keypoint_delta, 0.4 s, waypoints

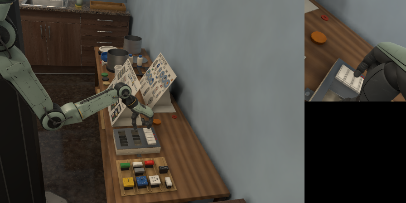R 44 835 1191, 1 100 0, 97 -1 22, 34, tips 20 19 149, 20 92 150, 8 52 90, -13 48 80. Base. Camera 927, 6 49 87, 99 -12 0

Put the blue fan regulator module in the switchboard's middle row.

R501492497504499500495500501t500502500i500500500m500501500r500500500
